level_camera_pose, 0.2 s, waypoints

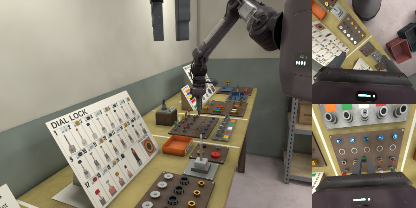R 213 379 1198, 0 100 0, -43 0 -90, 14. L 24 -5 448, 0 100 0, 31 0 -95, 110. Base. Camera 471, -2 27 96, 100 6 0
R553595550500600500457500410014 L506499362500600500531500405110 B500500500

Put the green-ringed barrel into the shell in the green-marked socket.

R566595547500600500457500410000
